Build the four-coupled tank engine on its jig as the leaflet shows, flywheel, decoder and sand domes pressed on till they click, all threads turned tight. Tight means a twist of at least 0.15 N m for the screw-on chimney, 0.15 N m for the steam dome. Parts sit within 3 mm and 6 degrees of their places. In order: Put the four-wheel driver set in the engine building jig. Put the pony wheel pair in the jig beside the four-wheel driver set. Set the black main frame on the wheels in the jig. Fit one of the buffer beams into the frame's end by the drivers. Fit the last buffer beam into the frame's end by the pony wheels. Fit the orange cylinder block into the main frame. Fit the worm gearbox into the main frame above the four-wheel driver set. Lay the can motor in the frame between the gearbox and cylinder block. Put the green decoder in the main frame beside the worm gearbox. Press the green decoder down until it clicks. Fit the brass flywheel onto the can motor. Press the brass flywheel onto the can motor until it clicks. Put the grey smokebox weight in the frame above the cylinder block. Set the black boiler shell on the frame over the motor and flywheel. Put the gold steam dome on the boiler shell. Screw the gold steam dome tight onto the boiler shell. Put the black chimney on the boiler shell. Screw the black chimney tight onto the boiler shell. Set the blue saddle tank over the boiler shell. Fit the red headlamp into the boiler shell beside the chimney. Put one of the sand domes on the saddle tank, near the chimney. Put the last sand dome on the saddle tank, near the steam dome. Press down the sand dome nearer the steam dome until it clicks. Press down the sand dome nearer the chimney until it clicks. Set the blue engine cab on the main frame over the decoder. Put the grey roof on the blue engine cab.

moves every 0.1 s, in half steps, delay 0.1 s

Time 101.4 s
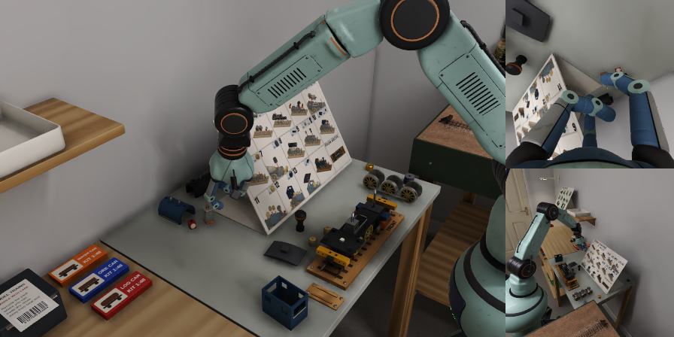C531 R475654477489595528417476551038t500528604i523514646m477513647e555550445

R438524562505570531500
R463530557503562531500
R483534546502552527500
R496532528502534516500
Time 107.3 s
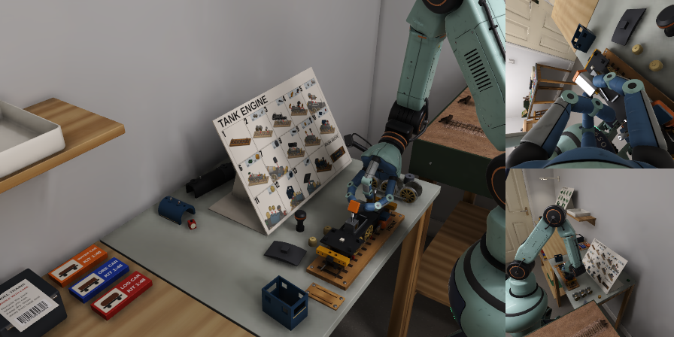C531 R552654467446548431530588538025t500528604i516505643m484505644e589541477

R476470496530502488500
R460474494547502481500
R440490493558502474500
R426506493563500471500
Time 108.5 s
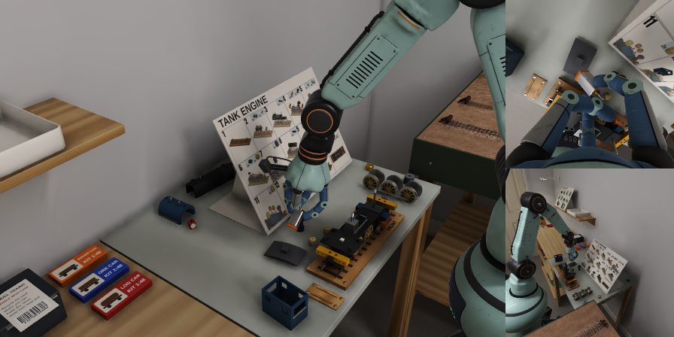C531 R513660465488598514551494586025t500528604i516505643m484505644e575536442

R401530497554498466500
R393526498559500460500
R393522498559500458500
R405520500555500458500
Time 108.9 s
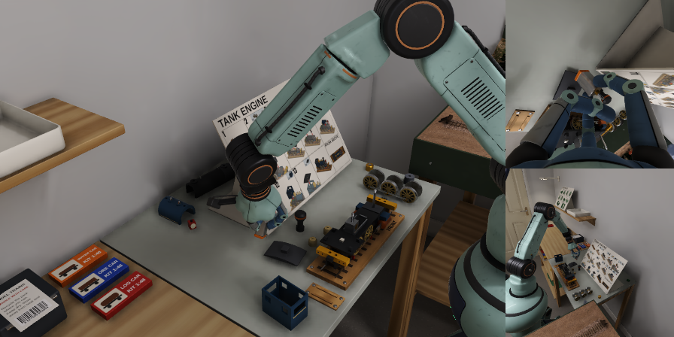C531 R491666464514585552542448574025t500528604i516505643m484505644e545560433

R431524504548502463500
R455528503537502469500
R479530503523500481500
R495528503511500492500
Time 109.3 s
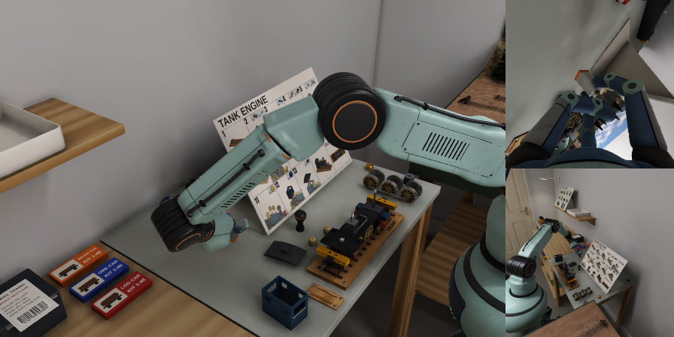C531 R478670465533559574525419553025t500528604i516505643m484505644e530588426

R501516504
R502506502
hold
hold
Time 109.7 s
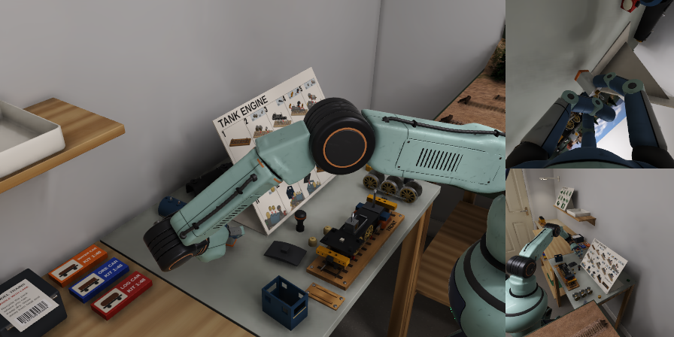C531 R478673465534556576524417551025t500528604i516505643m484505644e529591426

R500498500491500505500
R500498500481500507500
R502496502479502507500
R502498502483502508500
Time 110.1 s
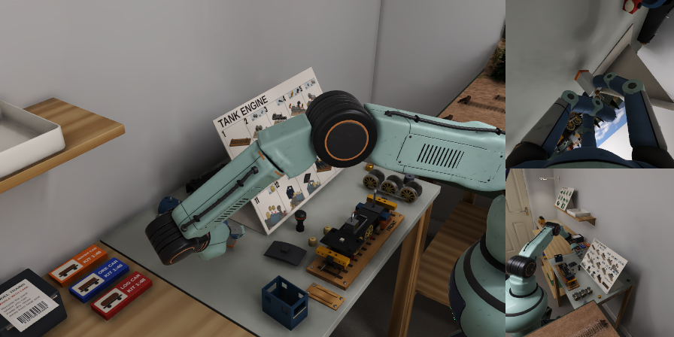C531 R478673465532563570526423558025t500528604i516505643m484505644e531586428

R500498500489500504500
hold
hold
hold
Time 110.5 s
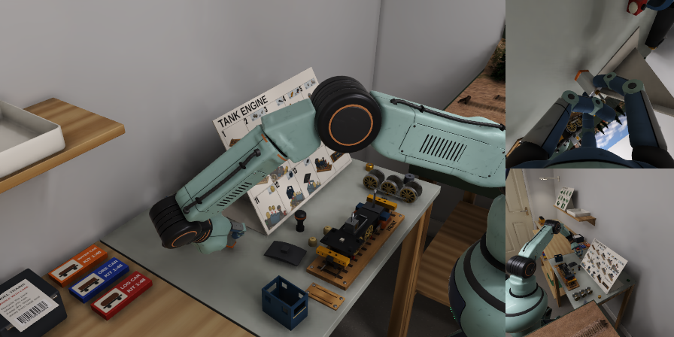C531 R478673465530569566528427562025t500528604i516505643m484505644e532583429

R500502500
R500504500
R500506500500498500500
R500508500
R500508498
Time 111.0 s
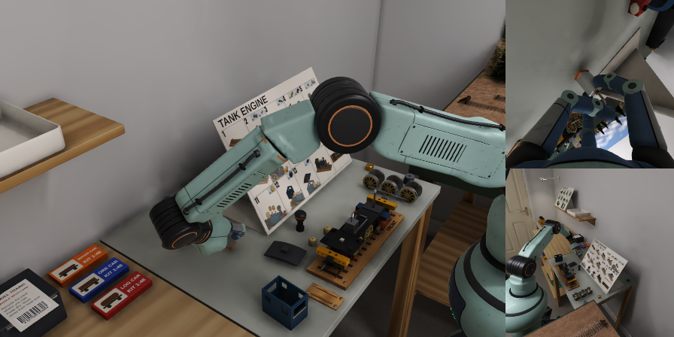C531 R478674465530569566528427563025t500528604i516505643m484505644e532584429

R500506500
R500506500
R500506500
hold
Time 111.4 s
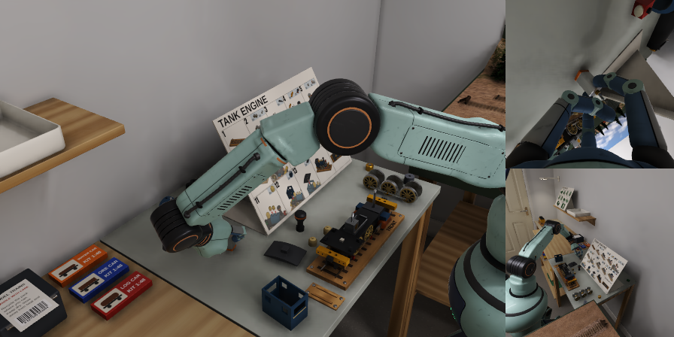C531 R478676465530569566528427563025t500528604i516505643m484505644e531585429

R500502500
R500504500
hold
R500500500
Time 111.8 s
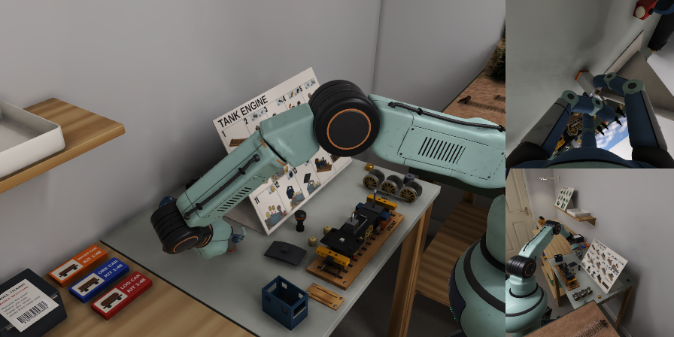C531 R478676465530569566528427563025t500528604i516505643m484506644e531585429

hold
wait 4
Ri493500497m508500496
Ri506504499m494504499
Rm494504499
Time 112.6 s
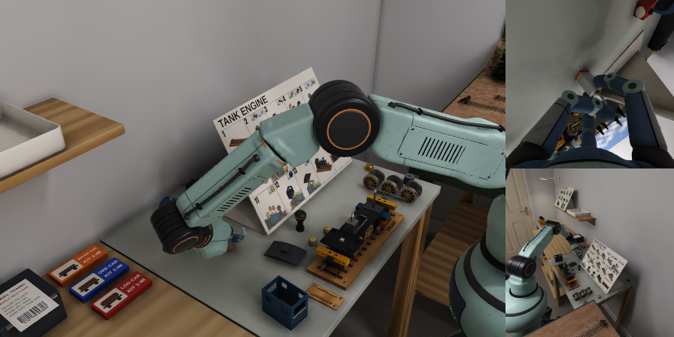C531 R478676465530569566528427563026t500528604i517506643m483506644e531585429

Ri507504498m493504498
Ri505504501m495503501
Ri501502503m500502503
Ri496500503m504500503
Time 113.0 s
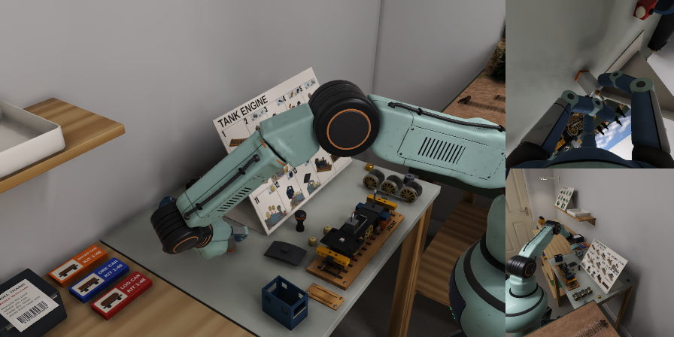C531 R478676465530569566528427563038t500528604i524511643m476511644e531585429

Ri495500502m504500502
Ri497500502m502500501
Rm501500501
hold
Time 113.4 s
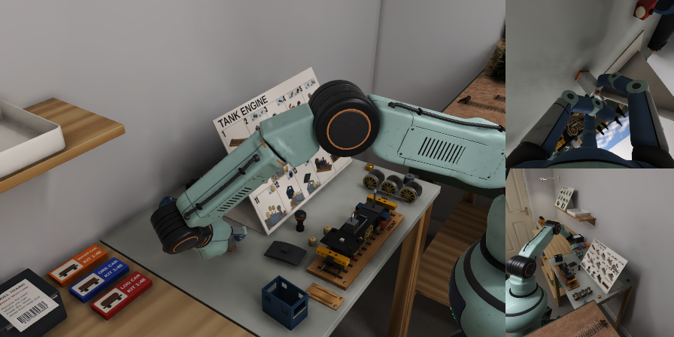C531 R478676465530569566528427563033t500528604i520511646m480511646e531585429

hold
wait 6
Ri503502501m497502501
Rm497502500
hold
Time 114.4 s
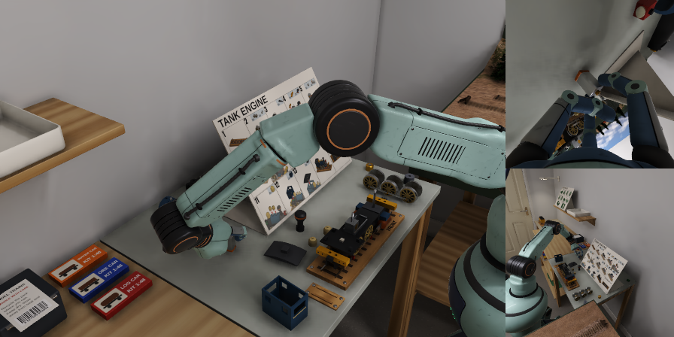C531 R478676465530569566528427563036t500528604i522512647m478512647e531585429

Ri501501500
hold
hold
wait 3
R499508494491498503500
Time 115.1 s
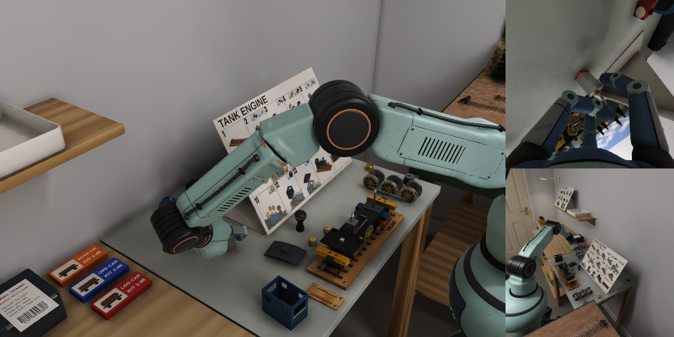C531 R478676465530569566528428563037t500528604i523513647m477513646e531585429

R498514490485498506500
R497510491489498506500
hold
hold
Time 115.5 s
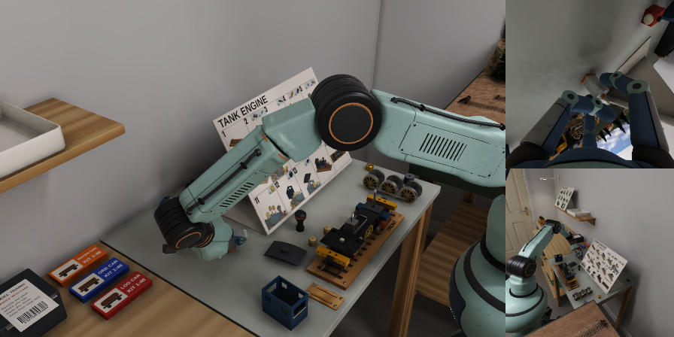C531 R477678464526574562529433568037t500528604i523513647m477513646e532582430

hold
Ri492496500m507496501
Ri487493495m512493496
Ri486492493m515492493
Ri486492492m515492492
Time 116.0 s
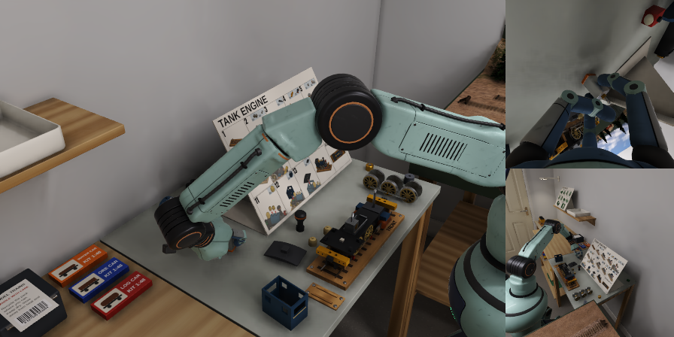C531 R477678464526574562529433568028t500528604i517509645m482509646e532582430

Ri485494492m515495492
Ri484496492m517497492
Ri484497492m517499492
hold
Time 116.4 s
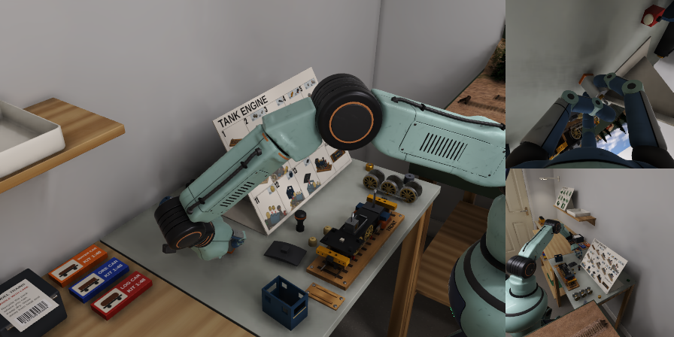C531 R477678464526574562529433568026t500528604i516506644m484506644e532582430

hold
R504484501495500503500
R512468502489502508500
R538456506475502520500
R568452508459504530500
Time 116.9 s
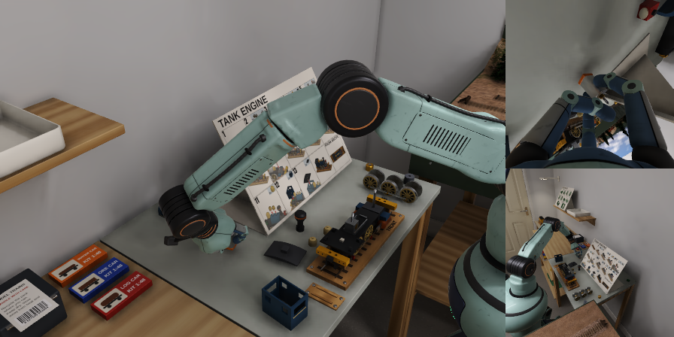C531 R481673464520582554535442574025t500528604i516505644m484506644e538570433

R596456508450506535500
R612466509448506537500
R616464509449506533500
R614460509451506529500
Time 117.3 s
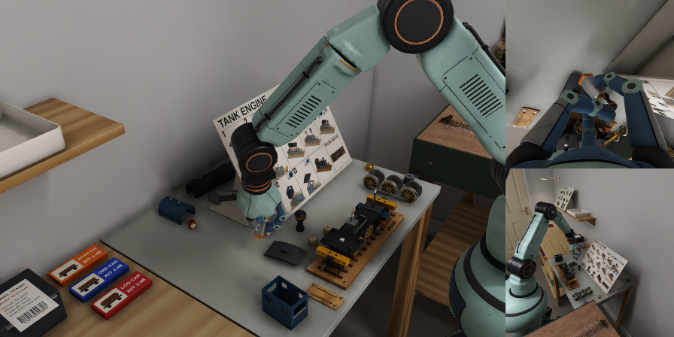C531 R506664465494599515549489587025t500528604i516505644m484506644e565542442

R610454508451506527500
R608452508454506525500
R608450510452506523500
R604450509450506523500
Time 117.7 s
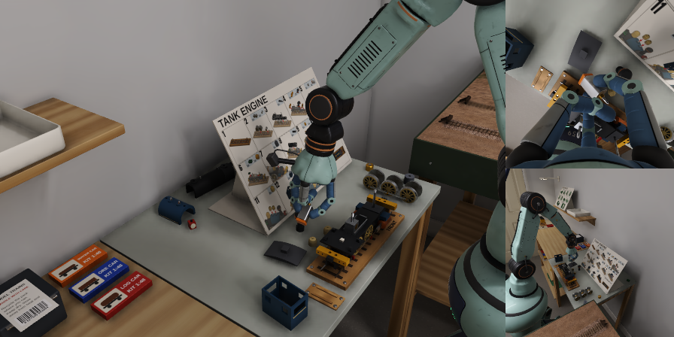C531 R527655466478597486551523583025t500528604i516505644m484506644e590529444

R599452511448506525500
R596460510446504526500
R578482508448502525500
R558502507455502519500
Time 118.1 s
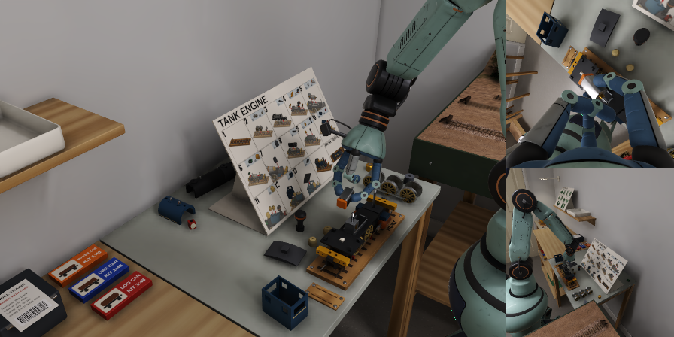C531 R547646467459579454545561564025t500528604i516505644m484506644e597528448

R534518505468500511500
R516530502481500507500
R506534499
R502530500
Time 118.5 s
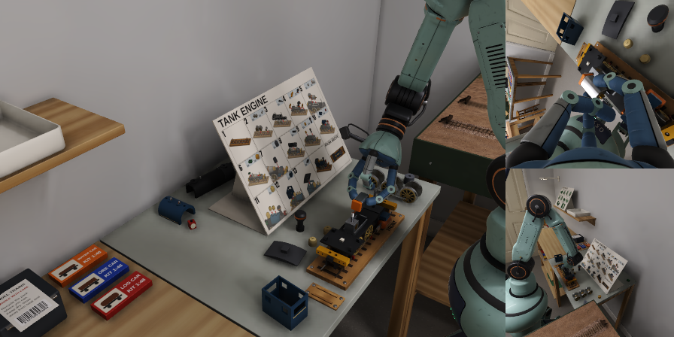C531 R552652467454567442541574553025t500528604i516505644m484506644e592533463

R500518500
hold
hold
hold
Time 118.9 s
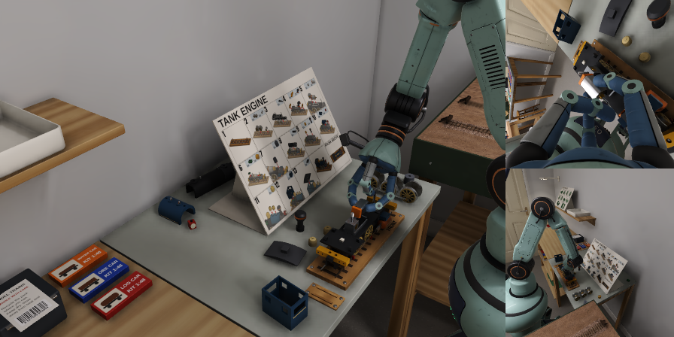C531 R552654467454567442541574553025t500528604i516505644m484506644e591535465

R500500500500500498500
R502502502499502492500
R501504504498504488500
R500506502
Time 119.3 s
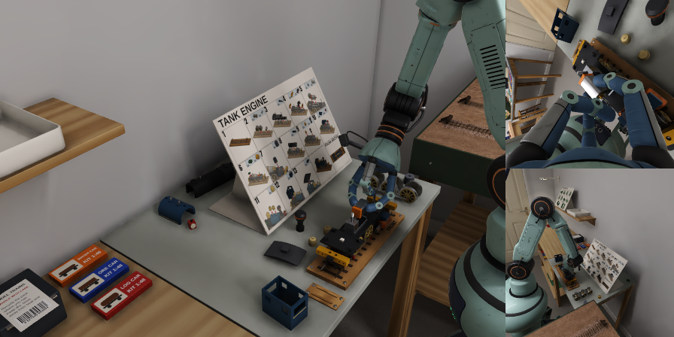C531 R552655467457570442547572552025t500528604i516505644m484506644e590534464

R500508502501502496500
R500508500
R500508500500500500500
R500510500
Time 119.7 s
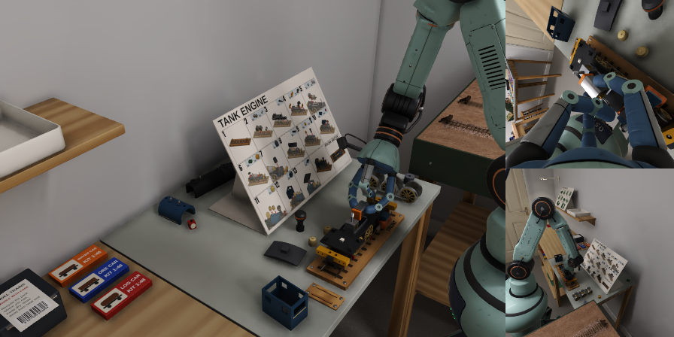C531 R552657467458570443547571552025t500528604i516505644m484506644e590535465

R500510500
R500508500
R500506500
R498506498
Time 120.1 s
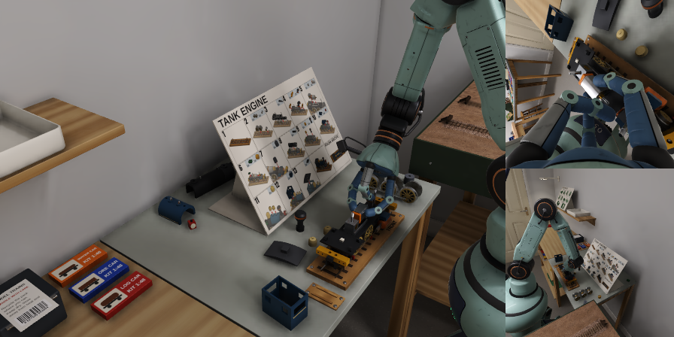C531 R552659468458570442547571552025t500528604i516505644m484506644e589536467

R499506496
R498508498
R500508500
R500508500
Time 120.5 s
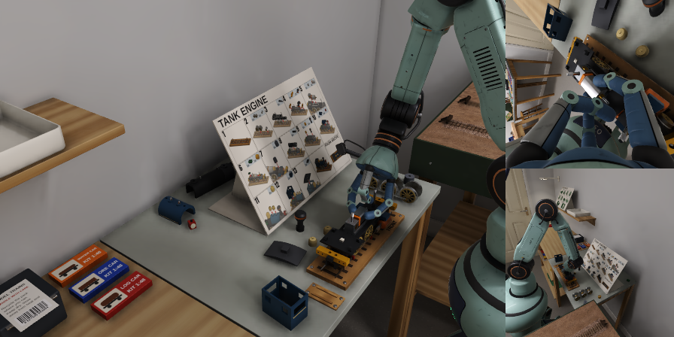C531 R552660467458570442547571552025t500528604i516505644m484506644e588537468

R500506500
R500506500
R500506500
R500500500
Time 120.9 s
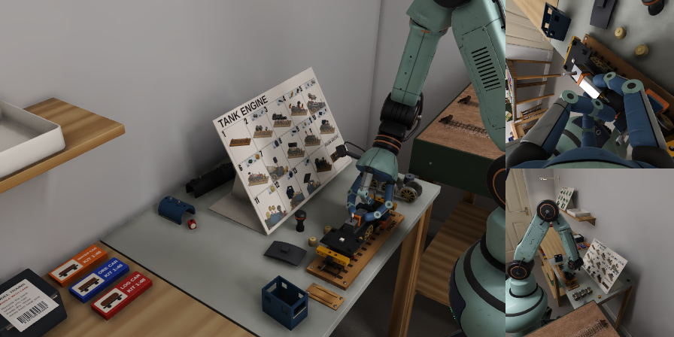C531 R552661467458570442547571552025t500528604i517504644m484505643e587538469

hold
hold
hold
hold
hold
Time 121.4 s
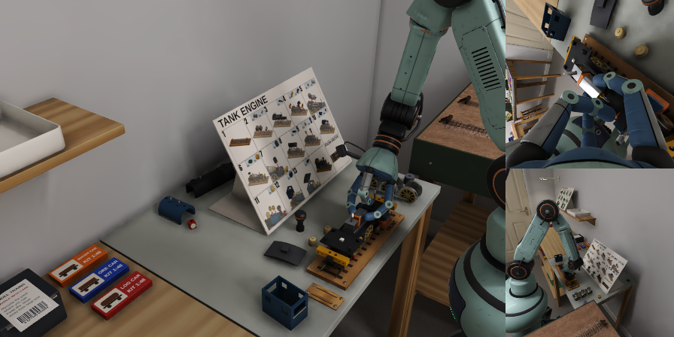C531 R552661467458570442547571552025t500528604i517504644m484505643e587538469

hold
hold
hold
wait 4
R498500498i506504499m494504499
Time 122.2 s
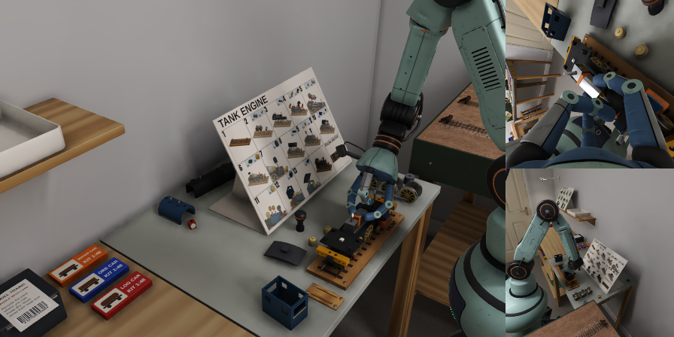C531 R552661467458570442547571552025t500528604i517504644m484505643e587538469

hold
R500500500i507504498m493504498
Ri508505499m492504499
Ri505503501m493504501
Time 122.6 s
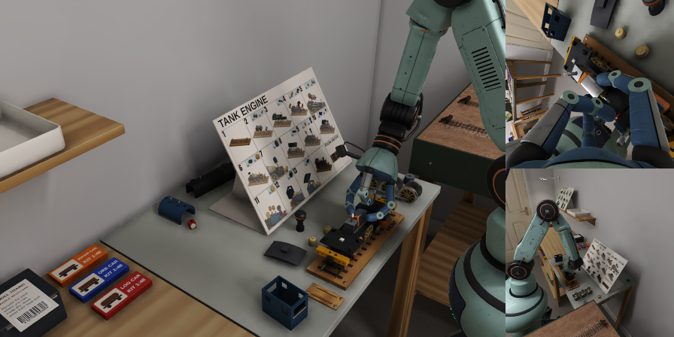C531 R552661467458570442547571552036t500528604i524509642m477509641e587538469

Ri502502503m497503503
Ri498501503m501501503
Ri497502503m503501503
Rm503501502
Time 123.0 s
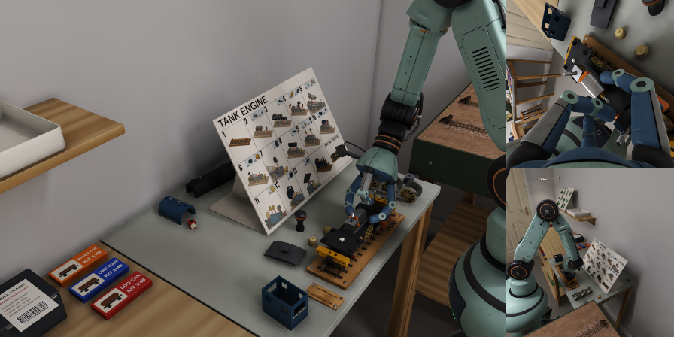C531 R552661467458570442547571552039t500528604i525512646m475513645e587538469

Ri498501501m502501502
hold
hold
R498498502493500495500
R495498503485502490500
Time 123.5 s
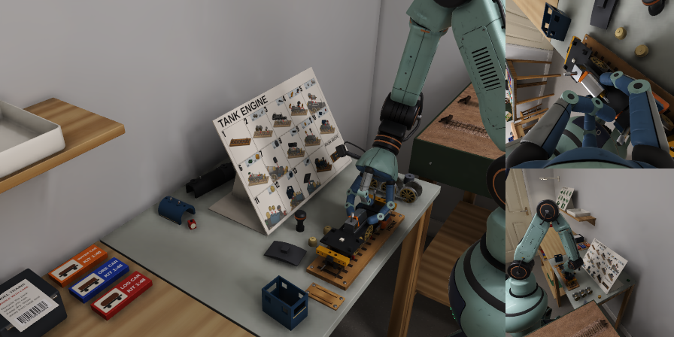C531 R552661467458570442548571551038t500528604i523513646m477513647e587538469

R495498505483502489500
R495498503483502489500
R495496503483502489500
R495496505483502489500
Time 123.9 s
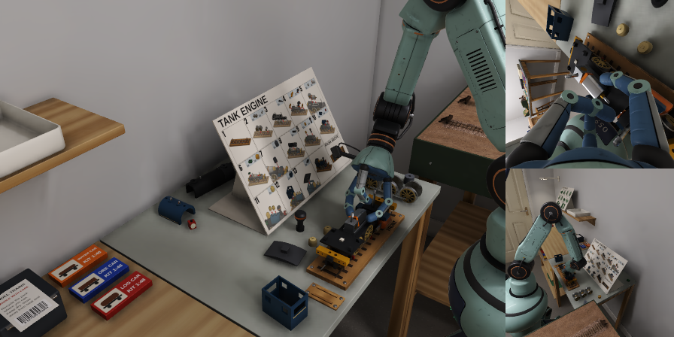C531 R551660468463565434554573541038t500528604i523513646m477513647e585541473

R497498504485502490500
R497498504487502490500
R498498502491500495500
hold
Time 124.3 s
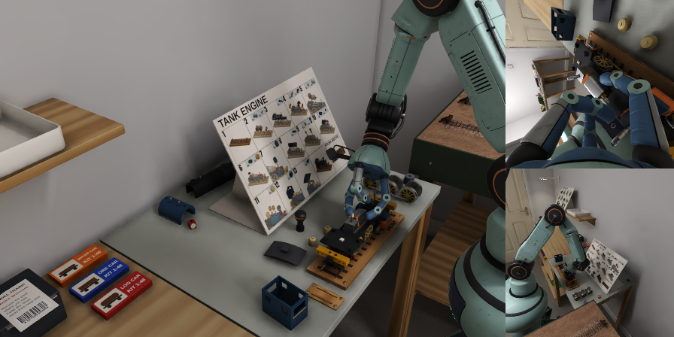C531 R550659468467560428560573533038t500528604i523513646m477513647e583544477

R500500500500500500500
R500500500
Ri495498501m505497501
Ri491495497m508495498
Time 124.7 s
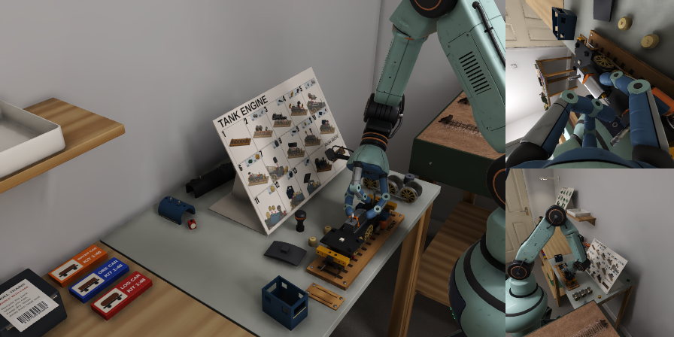C531 R550659468467560428560573533037t500528604i522513646m478513647e583544477

Ri490494496m510494496
Ri490494495m510494495
Ri490495495m510495495
Ri489497495m511496495
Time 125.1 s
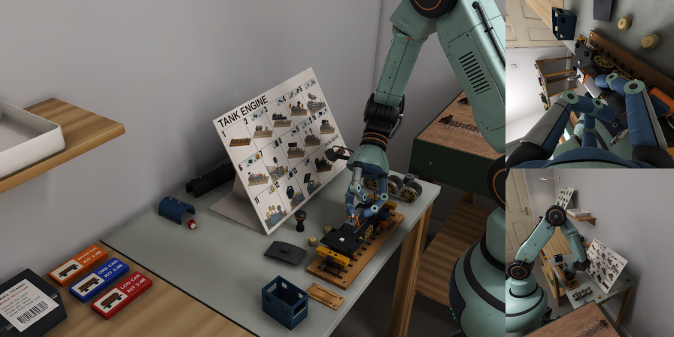C531 R550660468467560428560573533027t500528604i517507644m483507645e583544477

Rm511498495
hold
hold
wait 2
R502500498505500507500
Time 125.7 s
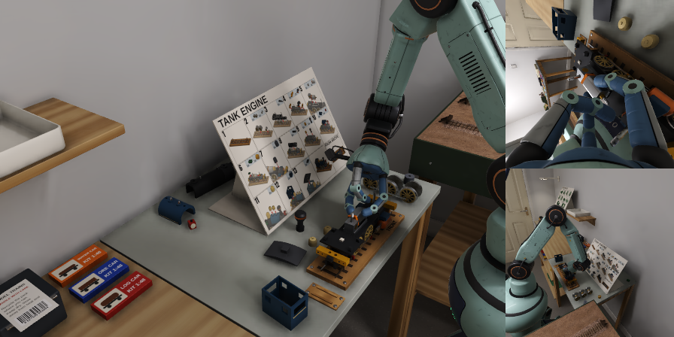C531 R550659468467560428560573533026t500528604i517507644m483507644e583544477

R503500496512500514500
R505500497513500518500
R505500497513500518500
R505500497514498516500
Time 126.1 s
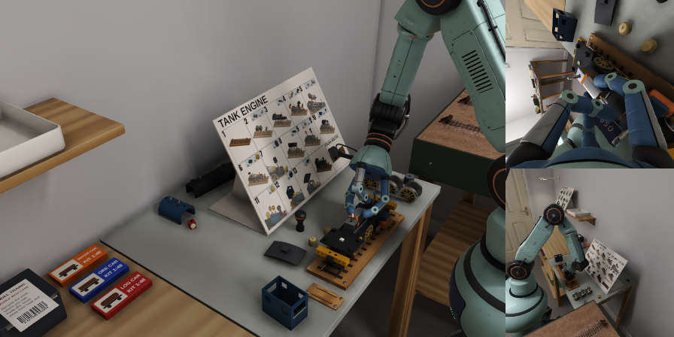C531 R551660468460562432552576539026t500528604i517507644m483507644e585541474

R505502495512498516500
R505502497512500516500
R504502499512500516500
R502502498509500509500
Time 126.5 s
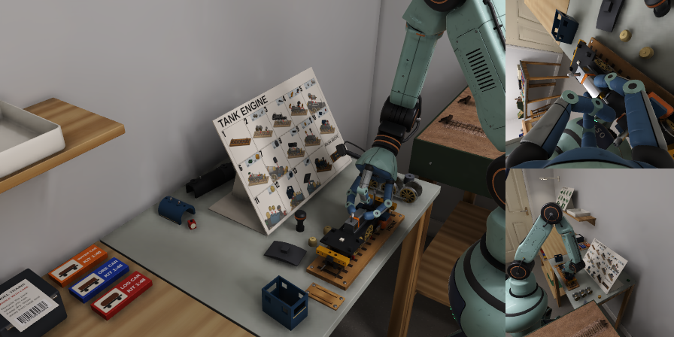C531 R551660467453563438543578546026t500528604i517507644m483507644e587540473

R502504498
R500504498
R500504500
hold
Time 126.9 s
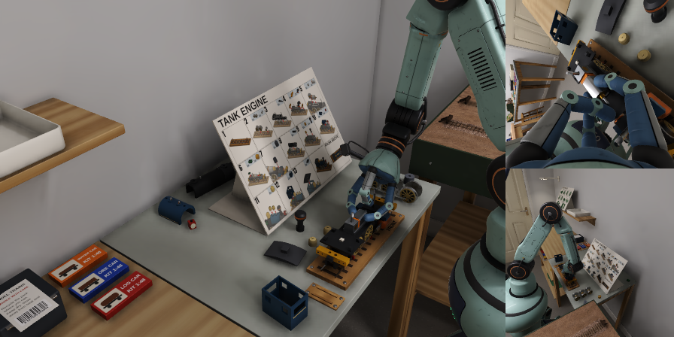C531 R552661467451563440541577549026t500528604i517506644m483507644e587540473

hold
hold
hold
hold
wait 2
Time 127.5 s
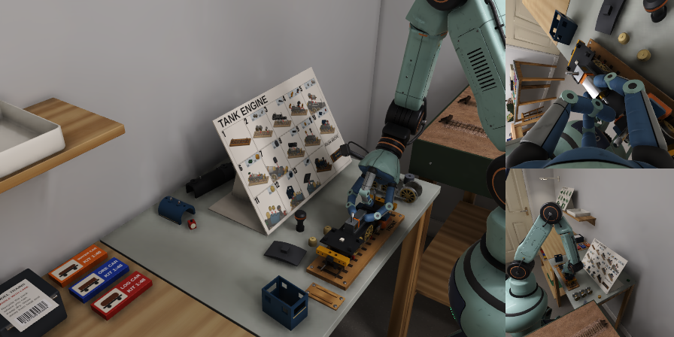C531 R552661467451563440541577548026t500528604i517506644m483507644e587540473

hold
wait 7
Ri494500498m506500498
Ri504503499m496503499
hold
